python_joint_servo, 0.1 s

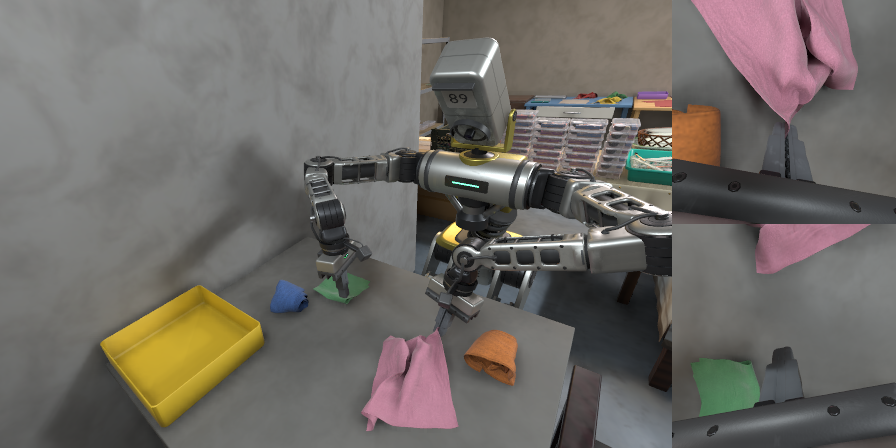R joints 97 31 -95 86 100 -86 -50, 492 -120 124, -2 8 -100, 97 25 0, 0. L joints 100 37 -113 121 78 -61 78, 388 85 45, 18 -17 -97, -16 -98 14, 2. Torso joints 328. Base. Camera 943 330 637, -63 -63 -45, -68 73 -8
right.servo_j([1.695, 0.545, -1.654, 1.498, 1.745, -1.506, -0.874])
right.gripper.move(0.000)
left.servo_j([1.751, 0.653, -1.969, 2.118, 1.360, -1.065, 1.370])
left.gripper.move(0.002)
torso.move(0.328)
base.move(0.000, 0.000, 0.000)

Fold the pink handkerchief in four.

right.servo_j([1.668, 0.480, -1.654, 1.511, 1.723, -1.476, -0.798])
left.servo_j([1.733, 0.681, -1.970, 2.112, 1.368, -1.022, 1.322])
left.gripper.move(0.003)
torso.move(0.331)
